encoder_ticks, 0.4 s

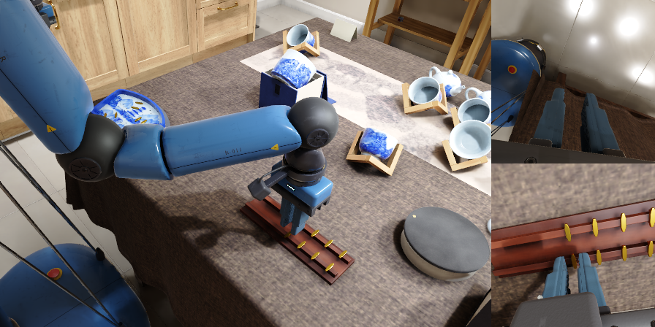R joints 38 12 91 0 -104 -39, 418 -479 830, 0 0 -100, 2 -100 0, 15. L joints 36 -6 117 0 -111 -114, 331 400 857, 0 0 -100, 98 21 0, 22. Torso joints 700. Base. Camera 22 -744 1383, 53 53 -66, 73 -68 4
2480,2185,3086,2049,869,1605,15,2461,1985,3379,2049,780,751,22,700,0,0,2048

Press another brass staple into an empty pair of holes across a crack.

2478,2182,3059,2049,899,1612,15,2461,1985,3379,2049,780,751,22,700,0,0,2048
